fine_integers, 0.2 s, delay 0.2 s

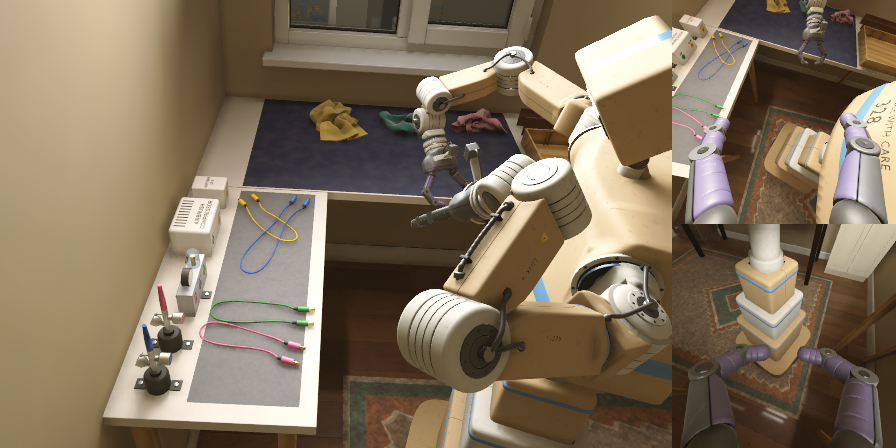R 289 -278 135, -46 64 -62, 81 58 0, 28, tips 0 -23 130, 0 22 131. L 269 87 388, 24 -66 -71, -85 -50 18, 126, tips 0 75 146, 0 -74 147. Base. Camera 271 859 945, 21 -75 -63, -95 -31 6
28852,-27846,13502,-10417,-20331,-5072,2797,0,-2261,13030,0,2195,13061,26856,8741,38841,22270,-11640,7645,12610,0,7457,14601,0,-7409,14653,0,0,0

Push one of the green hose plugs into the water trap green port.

28769,-27912,13502,-10409,-20333,-5073,2806,0,-2323,13029,0,2150,13061,26761,8633,38868,22264,-11640,7661,12610,0,7458,14600,0,-7410,14652,1587,695,440
